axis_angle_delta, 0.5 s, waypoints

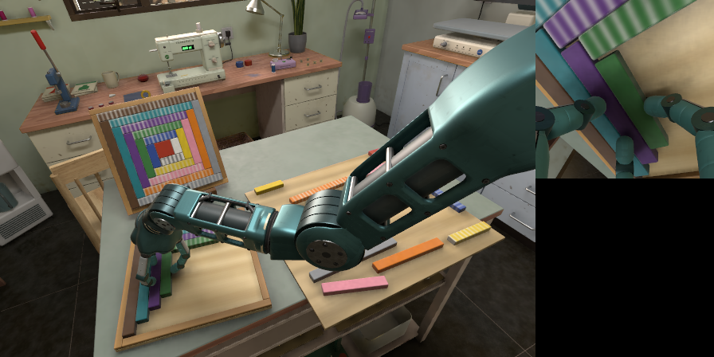R 559 289 42, 10 21 -97, -99 -7 -12, 42, tips 0 -29 152, 26 15 152, -26 15 152. Base. Camera 73 330 583, 64 -48 -60, -64 -76 -7

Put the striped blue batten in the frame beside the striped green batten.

position: -7.7 -17.0 2.6; rotation: -0.39 0.33 -0.86 19.9; gripper: 4.5; thumb: 0.0 -0.2 0.0; index: 0.1 0.0 0.0; middle: -0.1 0.1 0.0
base: 0.0 0.0 0.0
